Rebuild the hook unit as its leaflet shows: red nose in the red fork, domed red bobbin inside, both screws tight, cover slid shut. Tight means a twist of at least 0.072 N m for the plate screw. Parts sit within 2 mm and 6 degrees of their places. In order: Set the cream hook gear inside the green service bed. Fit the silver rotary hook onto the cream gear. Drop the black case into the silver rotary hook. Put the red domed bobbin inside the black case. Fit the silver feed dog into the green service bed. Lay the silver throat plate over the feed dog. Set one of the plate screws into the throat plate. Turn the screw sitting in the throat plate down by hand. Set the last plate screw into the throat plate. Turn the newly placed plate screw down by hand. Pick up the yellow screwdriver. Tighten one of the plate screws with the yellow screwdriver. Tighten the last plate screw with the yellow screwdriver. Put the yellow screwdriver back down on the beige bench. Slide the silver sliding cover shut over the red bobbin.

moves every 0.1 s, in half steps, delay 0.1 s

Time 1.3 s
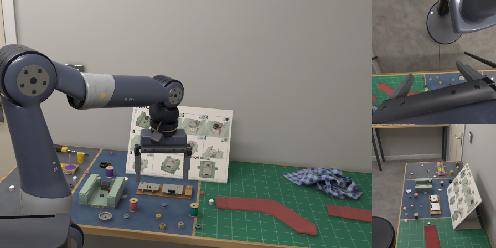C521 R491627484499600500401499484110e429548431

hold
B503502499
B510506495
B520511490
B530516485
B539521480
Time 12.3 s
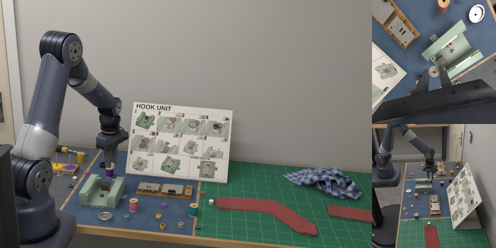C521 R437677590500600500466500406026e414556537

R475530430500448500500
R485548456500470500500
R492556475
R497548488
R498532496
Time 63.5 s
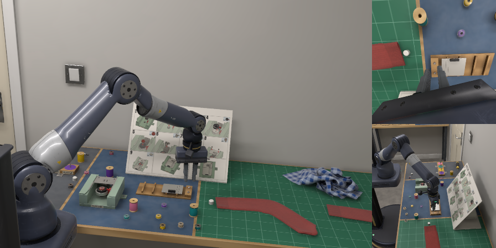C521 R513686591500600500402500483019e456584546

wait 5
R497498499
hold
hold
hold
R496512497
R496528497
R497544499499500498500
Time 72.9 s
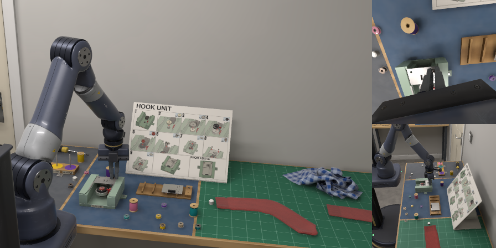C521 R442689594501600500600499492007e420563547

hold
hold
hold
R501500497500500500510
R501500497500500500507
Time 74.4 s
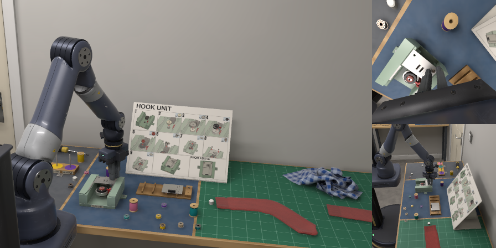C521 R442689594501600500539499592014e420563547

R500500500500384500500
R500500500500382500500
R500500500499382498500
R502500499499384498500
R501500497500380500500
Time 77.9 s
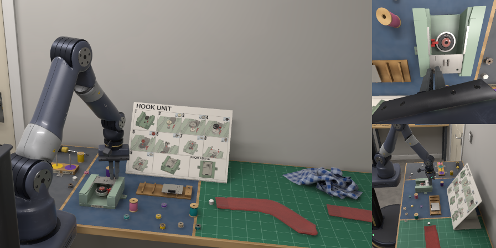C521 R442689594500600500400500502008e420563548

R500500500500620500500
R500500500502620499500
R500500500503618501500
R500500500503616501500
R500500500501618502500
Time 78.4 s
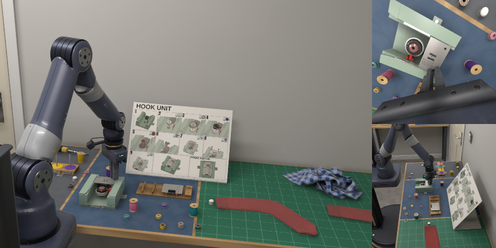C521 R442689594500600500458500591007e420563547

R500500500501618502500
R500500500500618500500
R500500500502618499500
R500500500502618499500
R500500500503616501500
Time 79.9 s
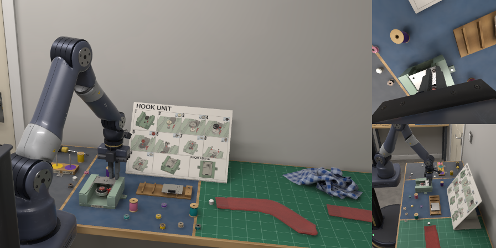C521 R442689594500600500598500481014e420563547

hold
R501500497500492500500
R501500497500450500500
R502500499498406501500
R500500500498388501500
R500500500500384500500
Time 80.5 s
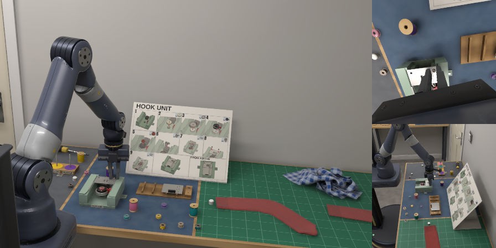C521 R442689594500600500596500528014e420563547

R499502498500382500500
R499500498500380500500
R499500498500382500500
R500500500500384500500
R500500500499382498500
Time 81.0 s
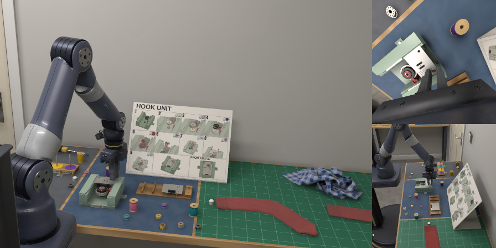C521 R442689594500600500519500598014e420563547

R500500500499380498500
R502500499500380500500
R502500499500384500500
R502500499500384500500
R500500500499382498500
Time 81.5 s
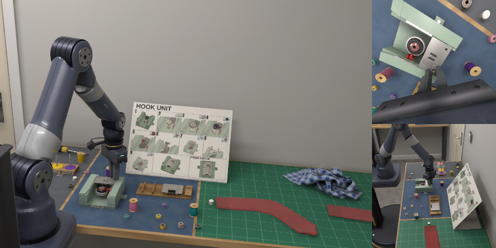C521 R442689594500600501420500560014e420563547

R499500498499382498500
R499500498497382499500
R502500499498382501500
R502500499500382500500
R499500498500382500500
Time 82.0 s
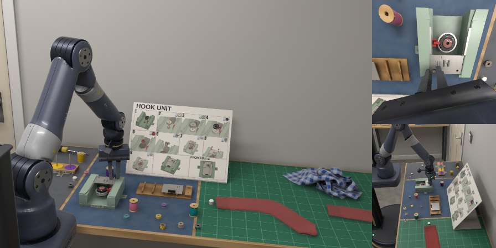C521 R442689594500600500410500455014e421563547

R499500498499382498500
R500500500499382498500
R500500500500382500500
R500500500500384500500
R499500498500384500500
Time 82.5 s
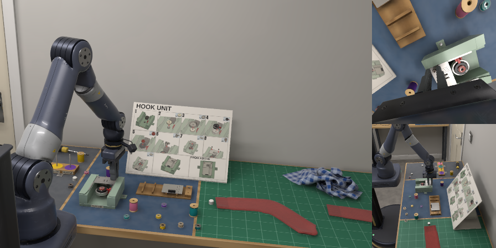C521 R442689594500600500500500400015e420563547

R502500499500384500500
R502500499499388498486
R500500500499432498500
R499500498500476500500
hold
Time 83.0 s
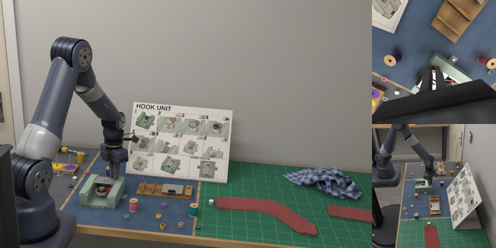C521 R442689594500600500575500434008e420563548

R499500498500508500500
R499500498500550500500
R499500498501594502500
R500500500501612502500
R500500500501616502500
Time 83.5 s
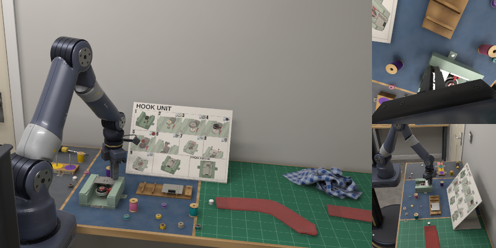C521 R442689594500600500547500412007e420563547

R499500498502620499500
R500500500502618499500
R500500500501618502500
R500500500501618502500
R500500500503618501500
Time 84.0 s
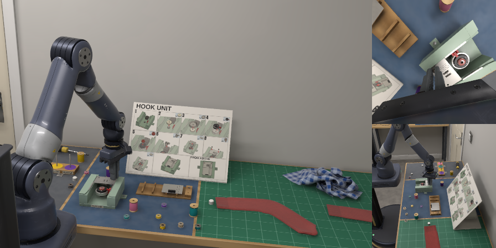C521 R442689594500600500434500425007e420563548

R500500500502616499500
R500500500501618502500
R500500500501618502500
R500500500502620499500
R500500500502618499500
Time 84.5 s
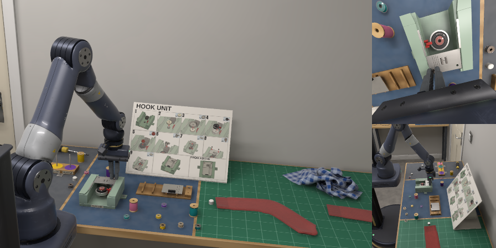C521 R442689594500600500403500525008e420563548

R500500500503618501500
R500500500501616502500
R500500500501616502500
R500500500503618501500
R500500500502620499500
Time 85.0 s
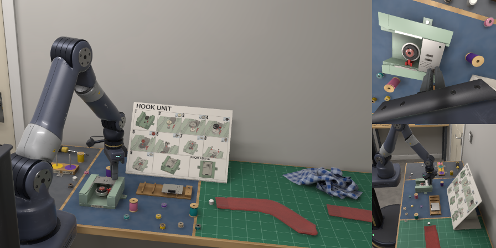C521 R442689594500600500467500595008e420563548

R500500500501618502500
R500500500501620502500
R502500499502618499500
R502500499502618499500
R500500500502616499500
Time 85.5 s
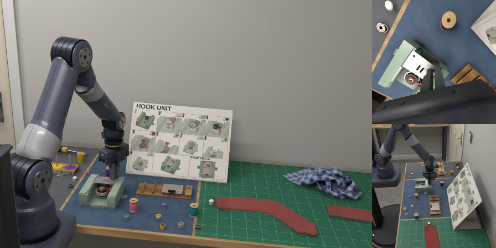C521 R442689594500600500578500562008e420563547

R500500500501618502500
R500500500501608502500
R502500499500568500500
hold
hold
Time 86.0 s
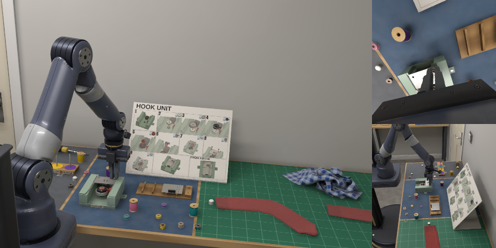C521 R442689594500600500598500482008e421563548

hold
R500500500502500499510
R500500500502500499507
hold
R501500497
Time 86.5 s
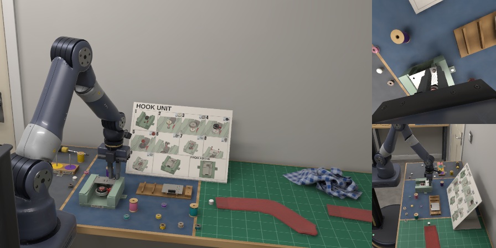C521 R442689594500600500598500481014e420563547

R501500497500474500500
R501500497499426498500
R499500498499392498500
R500500500498382501500
R500500500498384501500
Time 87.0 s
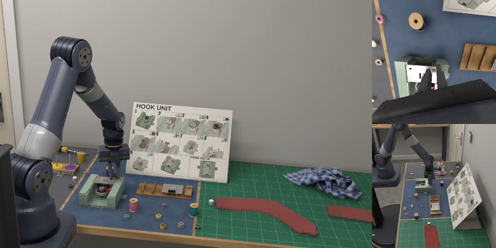C521 R442689594500600500587500549014e420563548

R500500500500384500500
R499500498500382500500
R499500498500380500500
R499500498500382500500
R500500500499384498500
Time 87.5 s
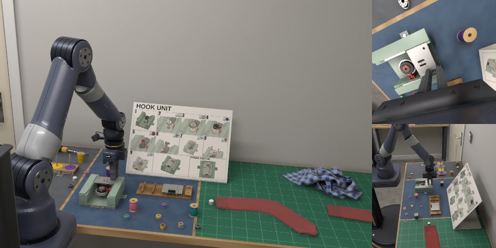C521 R442689594500600500495500600014e420563547

R500500500499384498500
R502500499500382500500
R502500499500382500500
R502500499499380498500
R500500500499382498500
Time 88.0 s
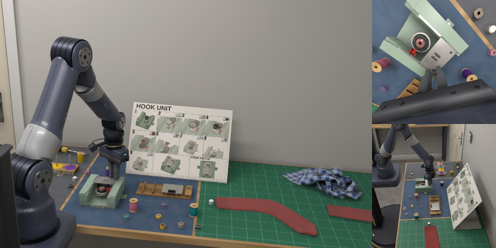C521 R442689594500600500409500541014e420563547

R499500498500382500500
R499500498500382500500
R502500499499384498500
R500500500499382498500
R500500500499382498500
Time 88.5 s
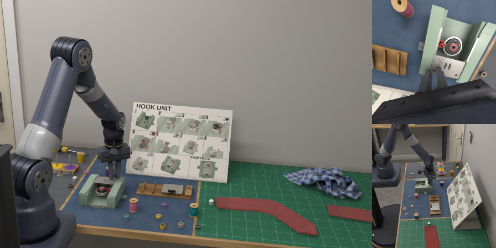C521 R442689594500600500423500437015e420563547

R499500498500382500500
R499500498498382501500
R502500499499384498500
R500500500499384498500
R499500498500384500500
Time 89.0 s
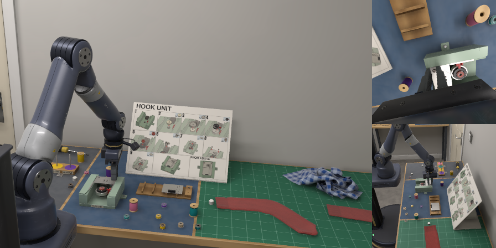C521 R442689594500600500522500402015e420563548

R502500499500382500500
R502500499500408500485
R500500500500456500500
hold
hold
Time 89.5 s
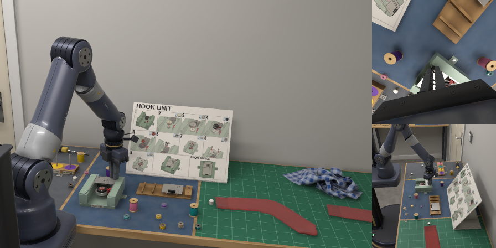C521 R442689594500600500576500435008e420563547

R499500498500526500500
R499500498500574500500
R499500498500606500500
R499500498501614502500
R500500500503618501500
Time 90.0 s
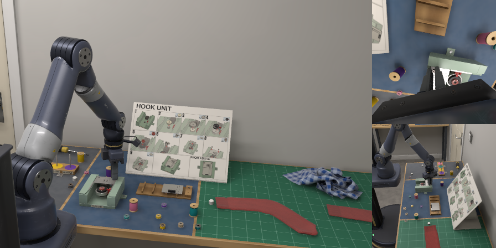C521 R442689594500600500517500402008e420563547

R500500500503618501500
R500500500501620502500
R500500500501618502500
R500500500500618500500
R500500500500618500500
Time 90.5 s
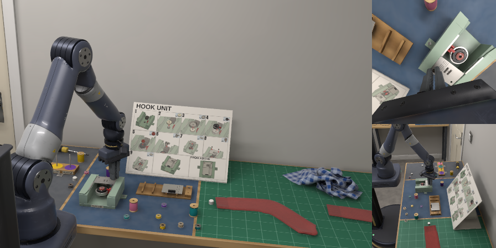C521 R442689594500600500419500441008e420563547

R500500500503616501500
R500500500503618501500
R500500500501620502500
R500500500501618502500
R500500500500618500500
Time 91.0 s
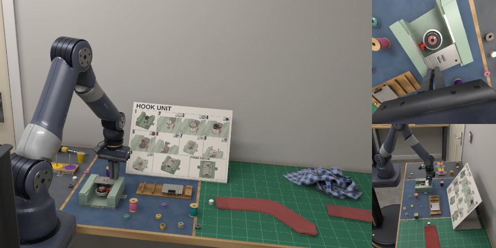C521 R442689594500600500411500546008e420563547

R500500500502616499500
R500500500503618501500
R502500499503618501500
R502500499501616502500
R502500499500618500500
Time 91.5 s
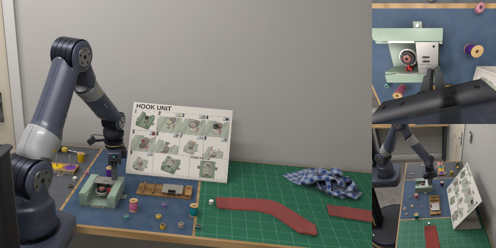C521 R442689594500600500501500600008e421563547

R500500500500616500500
R500500500502618499500
R500500500502618499500
R502500499502618499500
R502500499503618501500
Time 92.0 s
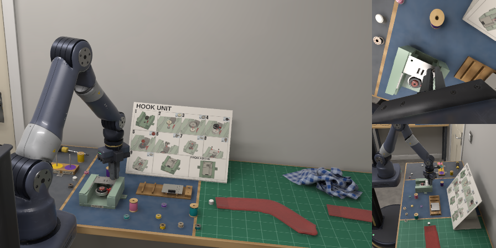C521 R442689594500600500590500544008e420563548

R502500499501618502500
R502500499500592500500
R502500499500544500500
hold
hold
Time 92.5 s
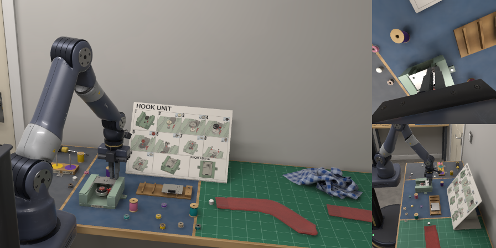C521 R442689594500600500598500481008e421563548

R500500500500500500510
R500500500500500500508
hold
R501500497
R501498497
R501486497
